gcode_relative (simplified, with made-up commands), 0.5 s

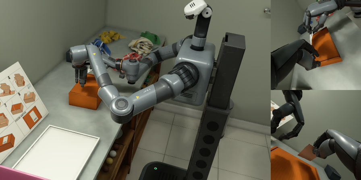R 575 20 981, 76 7 -64, 64 5 77, 0, tips 17 41 122, 24 53 123, 6 56 123, -13 53 120. L 572 155 956, -2 8 -100, -36 93 8, 16, tips 17 -30 124, 25 -63 125, 6 -63 124, -14 -63 121. Base. Camera 6 1368 1723, 20 -84 -51, -95 -29 11

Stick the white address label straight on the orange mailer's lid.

T1 G91 G1 X-26.1 Y-1.1 Z-45.8 A0.0 B0.0 C-0.7 S0.0
T2 G91 G1 X9.3 Y-31.5 Z-3.1 A0.0 B0.7 C0.0 S15.7
